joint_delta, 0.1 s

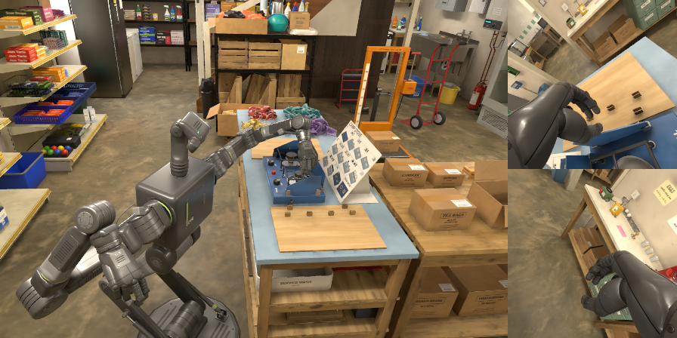R joints 125 110 -56 129 -81 115 -145, 203 -463 243, 0 0 -100, 94 -34 0, 26, tips 15 26 125, 24 67 125, 6 68 125, -10 40 66, -21 39 60. L joints 133 92 -101 97 121 -87 -43, 377 443 184, 7 -3 -100, -58 81 -7, 15, tips 15 -32 125, 24 -61 126, 6 -61 126, -10 -40 66, -21 -39 59. Torso joints 234. Base. Camera 705 -914 962, -34 80 -49, 91 41 3

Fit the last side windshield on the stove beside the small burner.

R500500500500500500500499t500500500i499499500m500500500l500500500 L523505550604479488664499t500500500i500500500m500500500r500499499l500500500 B500500500
